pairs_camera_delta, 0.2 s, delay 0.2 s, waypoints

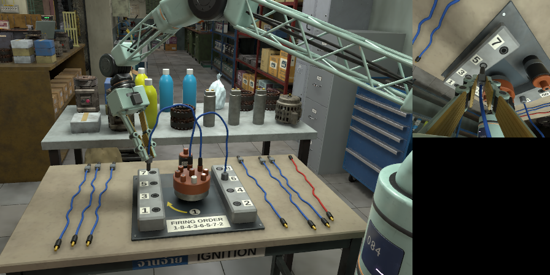R -210 56 1212, 35 94 -4, 68 -22 70, 20. Base. Camera 655, 3 -94 -35

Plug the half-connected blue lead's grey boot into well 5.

position x=+13 y=+30 z=-3 rotation rx=-1.6 ry=+0.2 rz=-2.8 grip=-20 | base forward=+1 left=+0 turn_left=+0.0
